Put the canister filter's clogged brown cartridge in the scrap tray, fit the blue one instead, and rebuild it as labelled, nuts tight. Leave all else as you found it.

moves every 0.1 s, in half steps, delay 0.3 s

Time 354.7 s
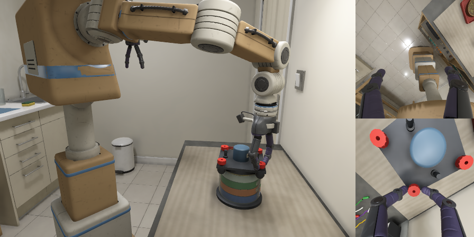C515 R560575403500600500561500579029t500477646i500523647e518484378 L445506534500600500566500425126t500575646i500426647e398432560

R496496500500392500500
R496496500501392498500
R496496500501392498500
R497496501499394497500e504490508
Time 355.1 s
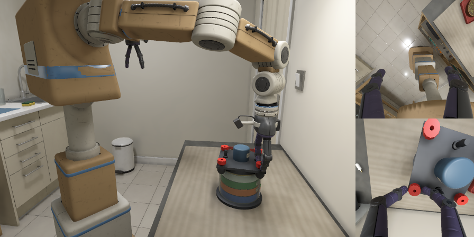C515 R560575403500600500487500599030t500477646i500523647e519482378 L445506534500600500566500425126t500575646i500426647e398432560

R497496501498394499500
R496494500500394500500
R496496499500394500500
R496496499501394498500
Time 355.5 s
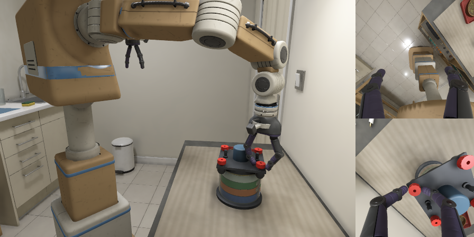C515 R560575403500600500420500560030t500477646i500523647e519480378 L445506534500600500566500425126t500575646i500426647e398432560

R496496500501392498500
R496496500500392500500
R498496499498394499500
R497496501501394498500e503486510
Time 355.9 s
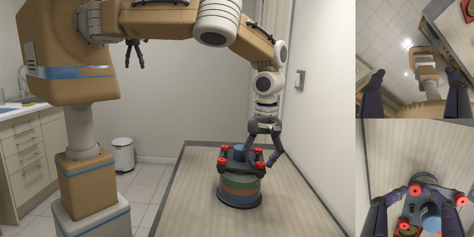C515 R560575403500600501401500484030t500477646i500523647e519479378 L445506534500600500566500425126t500575646i500426647e398432560

R496496500501396498500t500505500i500495500
R496496500501412498500
R496496500500436500500i500495500
R497496501500464500500t500505500i500498500
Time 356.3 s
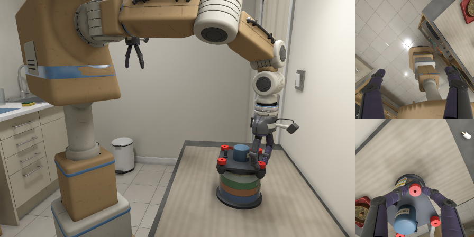C515 R560575403500600500442500419028t500478646i500522647e520477379 L445506534500600500566500425126t500575646i500426647e398432560

Rt500503499i500495498
R496496499500510500500t500507497i500487495
R496496499500528500500t500511495i500480492
R496496499500564500500t500512495i500480492
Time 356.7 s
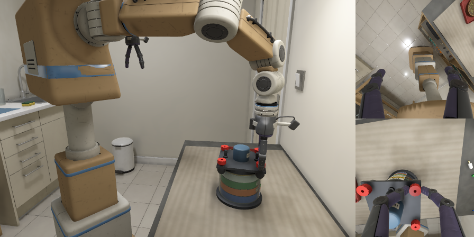C515 R560575403500600500469500405021t500482646i500519647e520477380 L445506534500600500566500425126t500575646i500426647e398432560

R496496500500598500500
R497496501500612500500
R497496501500618500500
R497496501500620500500
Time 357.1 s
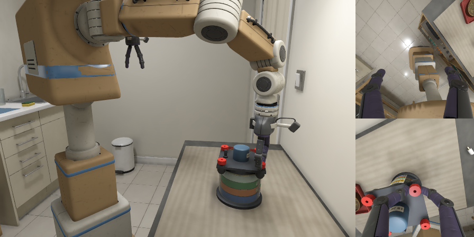C515 R560575403499600500431500427018t500483645i500517646e520478379 L445506534500600500566500425126t500575646i500426647e398432560

R497496501500618500500
R497496501500614500500
R497496501500618500500
R497496501500618500500e504502506
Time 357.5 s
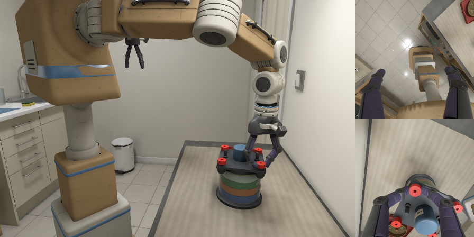C515 R560575403500600500400500506018t500483645i500518646e519480378 L445506534500600500566500425126t500575646i500426647e398432560

R497496501500616500500
R497496503500618500500
R497496501500616500500
R497496501502618501500
